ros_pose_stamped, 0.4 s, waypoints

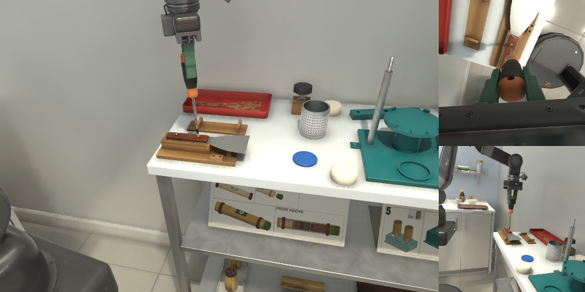R 528 -114 224, 0 0 -100, -83 -57 0, 31. Base. Camera -61 -446 492, 74 34 -58, 39 -92 -5
pose: {position: {x: 0.5284, y: -0.1137, z: 0.2235}, orientation: {x: -0.885, y: 0.466, z: 0.000, w: 0.000}}
gripper: {position: 0.0309}
base: {forward: 0.0000, left: 0.0000, turn_left: 0.000}

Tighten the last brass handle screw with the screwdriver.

pose: {position: {x: 0.5269, y: -0.1154, z: 0.2238}, orientation: {x: -1.000, y: 0.014, z: 0.001, w: 0.001}}
gripper: {position: 0.0214}
base: {forward: -0.0002, left: 0.0000, turn_left: 0.000}
